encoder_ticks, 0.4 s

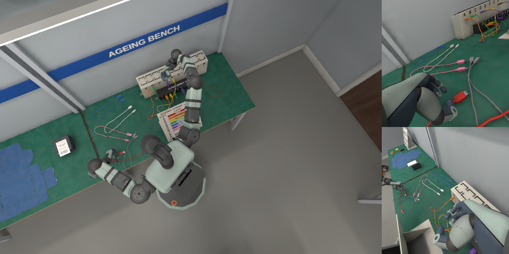R joints 141 48 -15 63 -42 -81 12, 445 -430 1154, -53 60 -60, 82 19 -54, 10, tips 14 23 91, 14 56 91, 5 37 62, -8 34 55. L joints 94 7 -16 85 -57 8 -28, 468 148 840, -25 -38 -89, -85 52 1, 8, tips 14 -24 90, 15 -53 91, 6 -37 62, -9 -34 55. Torso joints 827. Base. Camera -127 74 2523, 17 -25 -95, -79 -62 2
3648,2599,1874,2765,1574,1132,2186,10,14,23,91,14,56,91,5,37,62,-8,34,55,3121,2128,1864,3018,1402,2141,1733,8,14,-24,90,15,-53,91,6,-37,62,-9,-34,55,827,0,0,2048

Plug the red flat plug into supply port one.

3648,2599,1874,2764,1574,1132,2187,10,14,23,90,14,55,91,5,37,63,-8,34,55,3115,2128,1867,3010,1404,2141,1736,10,14,-23,90,15,-55,91,6,-37,63,-9,-34,56,827,0,0,2048
